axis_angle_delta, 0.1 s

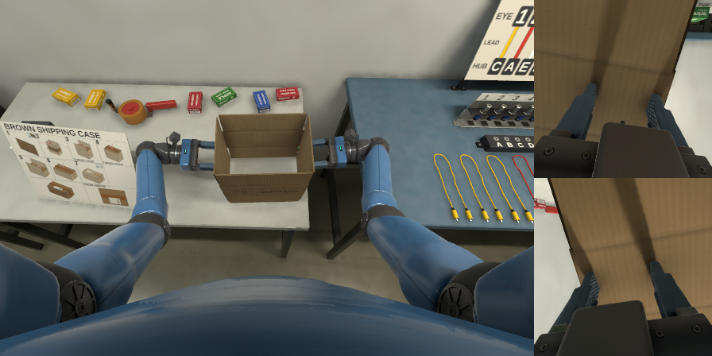R 561 -136 948, 0 99 -16, -99 -2 -16, 67. L 554 159 951, 5 -98 -17, 99 3 16, 66. Base. Head 0 61. Camera 96 0 1639, 48 0 -88, 0 -100 0

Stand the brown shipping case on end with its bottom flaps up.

right position: -0.1 0.8 -1.7; rotation: -0.06 1.00 0.00 8.0
left position: 0.0 -0.8 -1.8; rotation: 0.00 1.00 0.00 8.0
base: 0.0 0.0 0.0
head: 0.1 0.0
